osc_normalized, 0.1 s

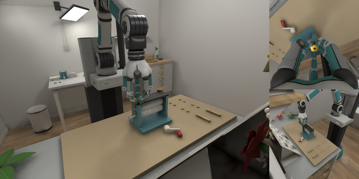R 591 -60 164, 0 0 -100, -99 -10 0, 21, tips 0 -16 147, 17 -5 147, 12 17 147, -11 15 147, -17 -4 146. Base. Camera 1000 -302 373, -82 46 -34, 50 86 -6

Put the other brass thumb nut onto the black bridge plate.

[-0.003, -0.006, 0.002, 0.000, 0.000, 0.029, 0.91, 0.000, -0.038, 0.013, 0.050, -0.013, 0.025, 0.044, 0.038, 0.025, -0.044, 0.056, 0.037, -0.038, -0.025, 0.025, 0.000, 0.000, 0.000]
